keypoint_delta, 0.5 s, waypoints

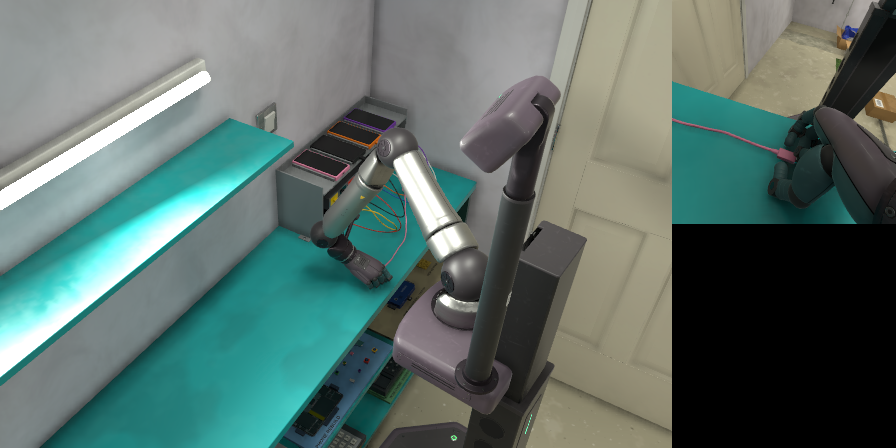R 133 1369 1399, 25 90 36, 83 0 -57, 12, tips 18 28 106, 18 66 107, 6 43 74, -10 40 66, -22 39 60. Base. Camera 2165, 1 64 77, 100 -1 0

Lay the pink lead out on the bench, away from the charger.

R501502500506500495491500506t499505501i500492500m500500500r500500499l500500499 B500500499
